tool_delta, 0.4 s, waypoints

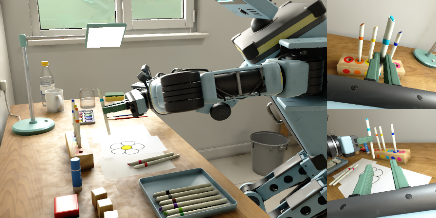R -121 333 1247, -49 6 -87, -87 1 49, 34. L -185 316 1038, -96 17 -23, -23 0 97, 10. Base. Camera 461, 0 29 96, 100 1 0

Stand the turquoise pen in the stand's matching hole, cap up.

R500500500 L510509511498518503490 B500500500
